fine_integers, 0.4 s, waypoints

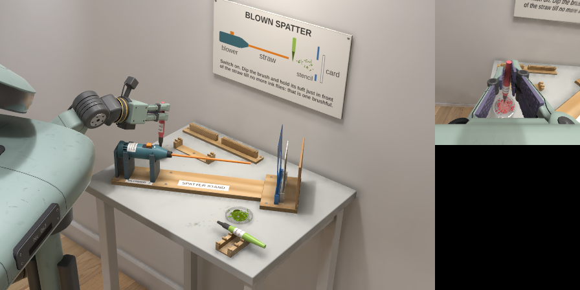R 851 -60 133, 84 -41 -37, -41 -91 8, 12. Base. Camera -648 -603 956, 84 21 -50, 26 -97 2
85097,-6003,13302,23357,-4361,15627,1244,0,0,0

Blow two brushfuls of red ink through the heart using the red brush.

84955,-6248,14302,23373,-4363,15606,873,24,-28,-1
